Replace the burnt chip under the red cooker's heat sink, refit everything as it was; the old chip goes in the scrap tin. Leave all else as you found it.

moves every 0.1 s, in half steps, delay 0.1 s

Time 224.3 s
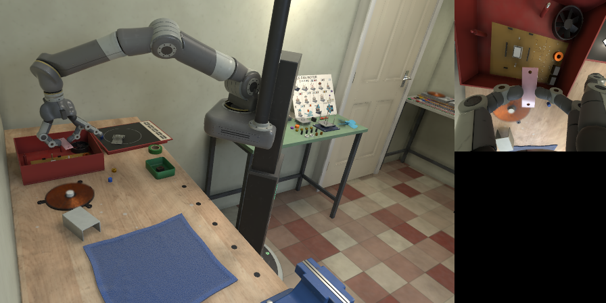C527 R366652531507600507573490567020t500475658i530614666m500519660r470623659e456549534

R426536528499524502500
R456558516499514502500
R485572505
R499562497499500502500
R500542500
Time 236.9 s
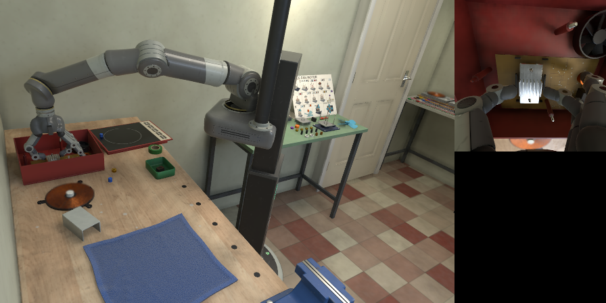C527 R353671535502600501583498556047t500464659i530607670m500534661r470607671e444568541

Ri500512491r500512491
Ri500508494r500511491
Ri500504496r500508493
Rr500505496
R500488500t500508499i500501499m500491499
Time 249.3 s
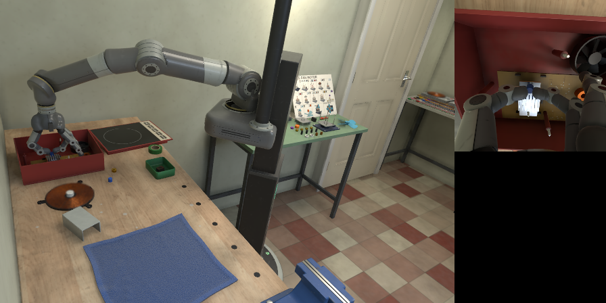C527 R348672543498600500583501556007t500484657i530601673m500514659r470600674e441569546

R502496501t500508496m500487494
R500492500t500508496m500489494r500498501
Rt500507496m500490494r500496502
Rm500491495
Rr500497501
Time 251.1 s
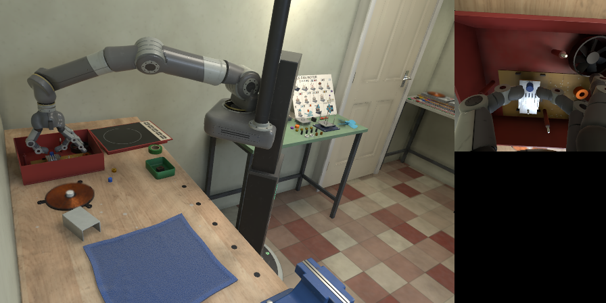C527 R348670543499600499583502556020t500477658i530618663m500521660r470615665e442567547

Rr500505496
Ri500502499
Rt500501500r500501499
R500496500
R500476500
R502454501
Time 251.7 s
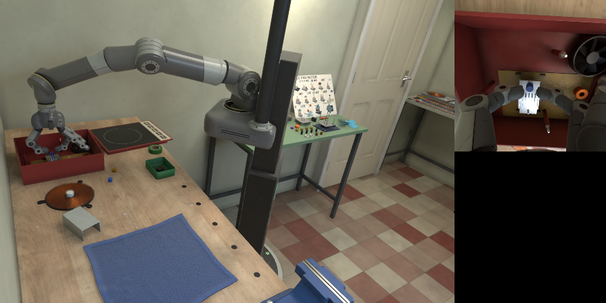C527 R348670543499600499583502556020t500477658i530625657m500521660r470624658e442567547

R511430498
R524420492
R551436483e546430468
R580462474501500498500
R593484468503500497500
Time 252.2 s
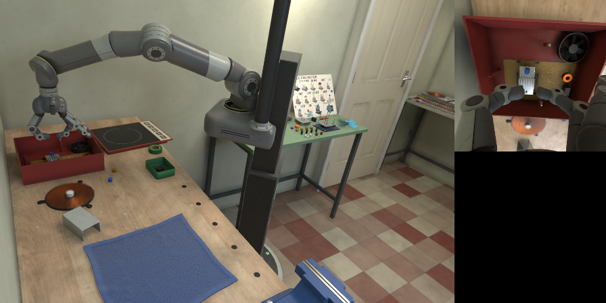C527 R354654541498600498583502556020t500478658i530625657m500521660r470623658e449553543

R595496467
R597500467501502496500
R597500467501502496500
R597500467503500497500
R597500467503500497500
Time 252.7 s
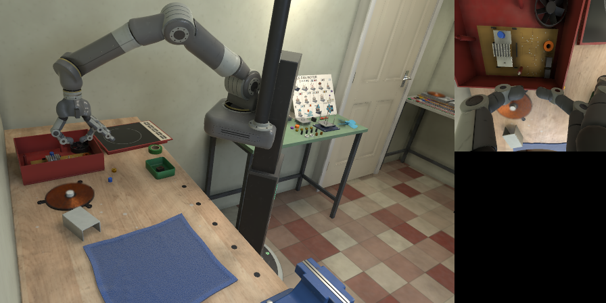C527 R380651532499600499583501555020t500478658i530625657m500521660r470623658e468535533

R597500467
R595504469502500494500
R588520470
R574540474
R542562484
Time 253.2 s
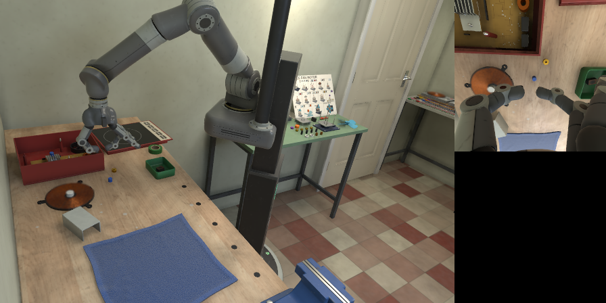C527 R407653523502600501583498555020t500478658i530625657m500521660r470623658e485525528

R515576495
R500568500
R500546500
R499520502500500500500
R502506501
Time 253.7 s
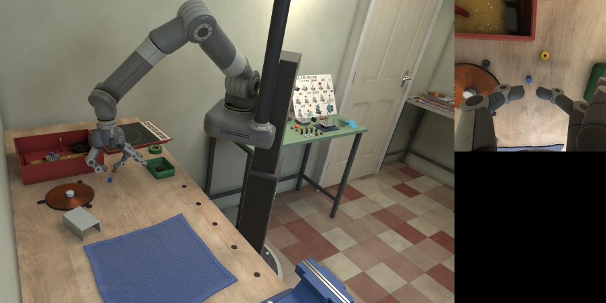C527 R412670521502600501583497555020t500478658i530625657m500521660r470623658e482532523

R500500500
hold
R500502500
R498520499
R498538499500502500500
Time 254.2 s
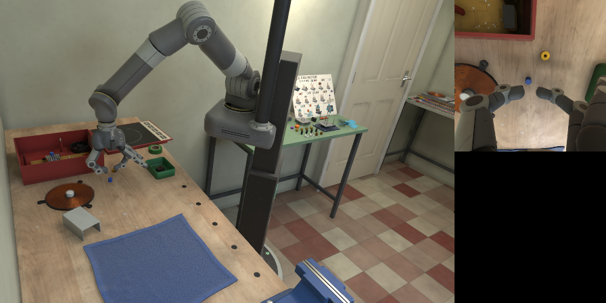C527 R412671521503600501583497555020t500478658i530625657m500521660r470623658e481533523

R497538501
R499528502
R500514500
R500504500
hold
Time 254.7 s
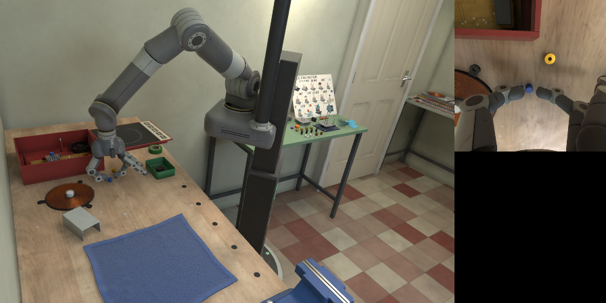C527 R412679521503600501584497555020t500478658i530625657m500521660r470623658e478538521

hold
Rt500505500m500495500
hold
Rm500495500
Rt500503500m500495500
Rt500503500m500495500
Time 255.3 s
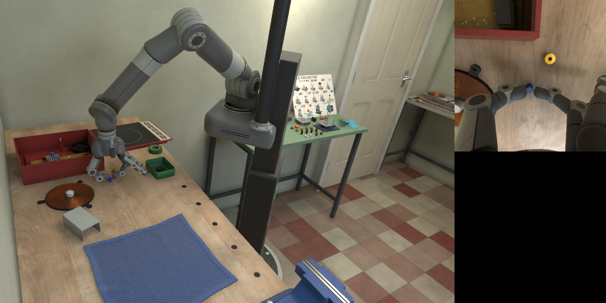C527 R412679521503600501584497555011t500482658i530625657m500516660r470623658e478538521

Rt500503500m500495500
Rt500499500m500499500
Rt500501499i500499501m500497498r500501499
Rt500503497i500495504m500494496r500497502
Ri500493506m500493496r500492506
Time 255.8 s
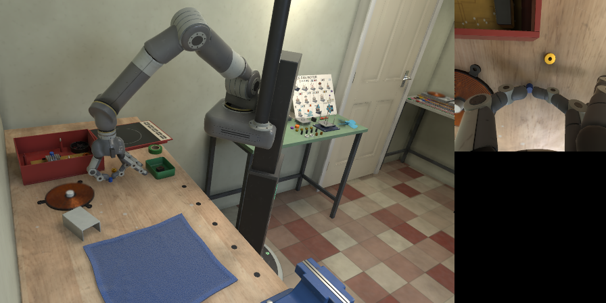C527 R412679521503600501584497555008t500482658i530625657m500513661r470623659e478538521

Rt500505497i500493506r500491507
Rt500505498i500492506r500494505
Ri500492506r500497502
Ri500492506
Ri500492505r500499501
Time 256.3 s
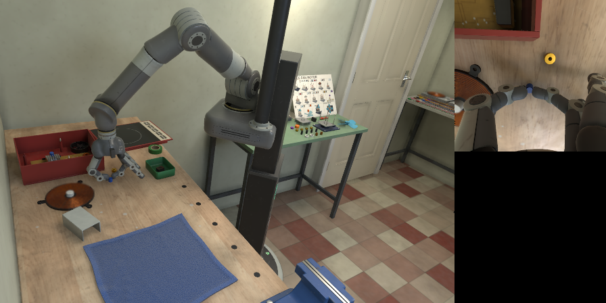C527 R412679521503600501584497555007t500483658i530613667m500513660r470609669e478538521

Ri500504497r500503498
Ri500503498
Ri500505497r500502499
Ri500503497r500502499
Ri500502499r500502499
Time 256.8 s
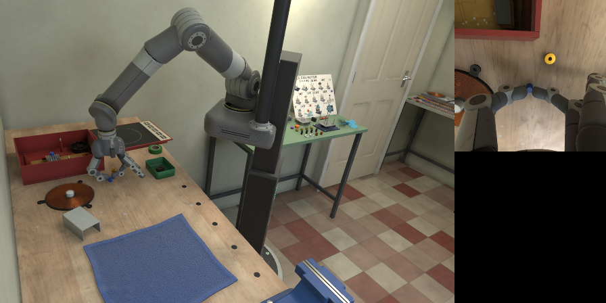C527 R412679521503600501584497555007t500483658i530614666m500513660r470612668e478538521

hold
Rr500502499
hold
hold
hold
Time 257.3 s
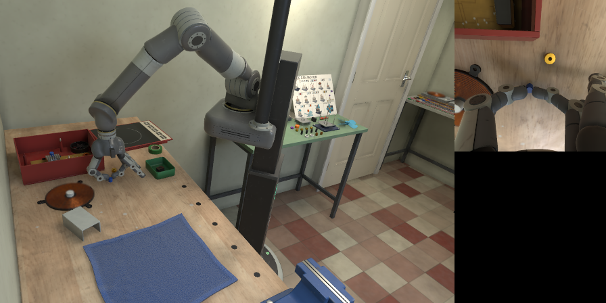C527 R412679521503600501584497555007t500483658i530615665m500513660r470613667e478538521

R500486500
R500470500
R500450500
R500434500
R495418502
